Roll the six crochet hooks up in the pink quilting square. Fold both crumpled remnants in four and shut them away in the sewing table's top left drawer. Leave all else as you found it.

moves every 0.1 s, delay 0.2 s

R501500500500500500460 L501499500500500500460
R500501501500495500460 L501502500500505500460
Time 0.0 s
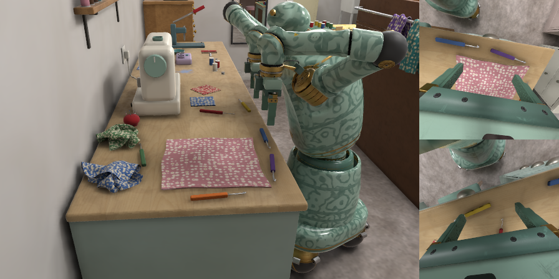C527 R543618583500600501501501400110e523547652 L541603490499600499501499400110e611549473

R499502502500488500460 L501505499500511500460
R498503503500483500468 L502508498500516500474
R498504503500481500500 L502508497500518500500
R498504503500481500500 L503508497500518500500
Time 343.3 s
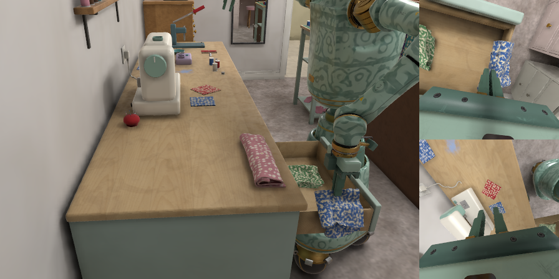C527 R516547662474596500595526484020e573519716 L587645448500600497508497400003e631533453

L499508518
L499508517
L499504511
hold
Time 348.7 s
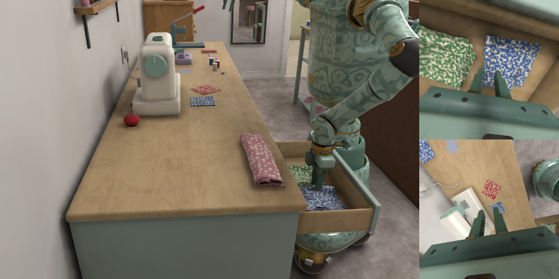C527 R516547662474596500595526484020e573519716 L584663480500600497508497400024e617550455

L501480478
L500487486
hold
hold
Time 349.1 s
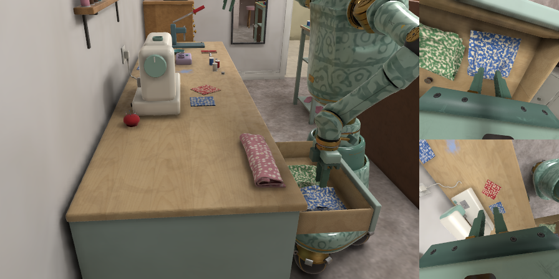C527 R516547662474596500595526484020e573519716 L584653471500600497508497400024e623542453

L501500500
L501501498500500500507
L500510492501500500500
L500521485502500500500
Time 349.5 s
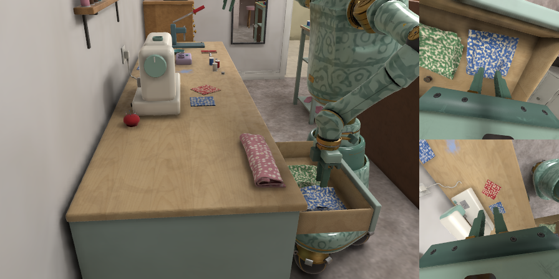C527 R516547662474597500595526484020e573519716 L584653470500600497508497400024e624541453

L500527482502500500500
L500525483
L500519489
L500514495
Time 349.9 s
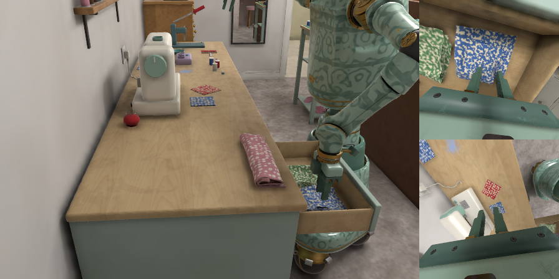C527 R516547662474597500595526484020e573519716 L584661464500600499508499400031e621545453

L500511499
L500511500501500500500
L501510500
L501510500
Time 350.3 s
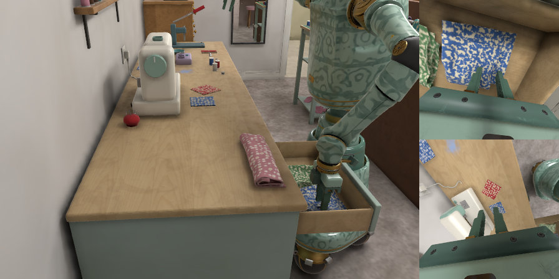C527 R516547662474596500595526484020e573519716 L584667462500600499508499400031e618549454

hold
L500502500
hold
hold
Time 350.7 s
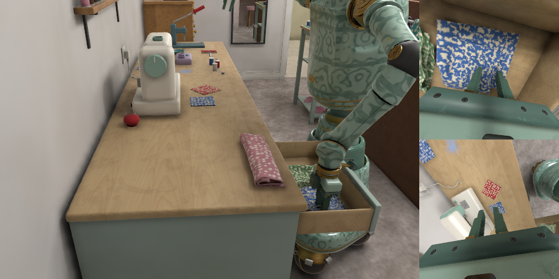C527 R516547662474596500595526484020e573519716 L584671462500600500508500400031e617552455

L500500499500500500494
hold
L500500499
L500500500500500501494
L500500499
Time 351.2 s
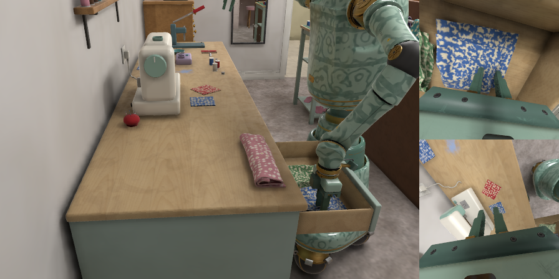C527 R516547662474597500595526484020e573519716 L584671462501600500508500400025e617552455

L500500499500500500494
hold
L500500500500500500496
hold
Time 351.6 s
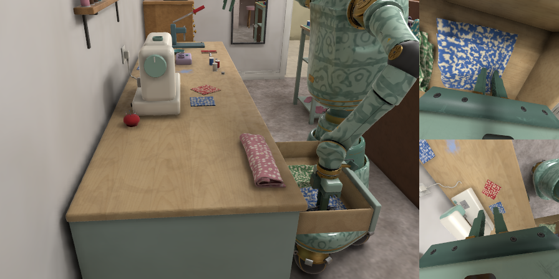C527 R516547662474596500595526484020e573519716 L584671462500600500508500400013e617552455

L501500499500500500497
hold
L501500500500500500497
hold
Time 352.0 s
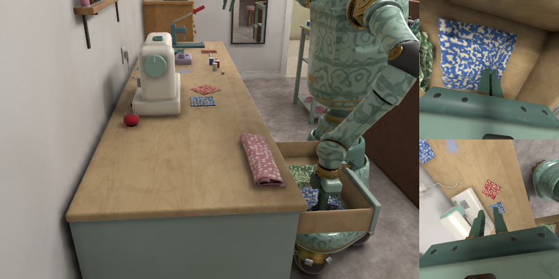C527 R516547662474596500595526484020e573519716 L584670461500600500508500400002e617552455

L500500500
L500499500500500500504
L500496500
L500492499
L500490498
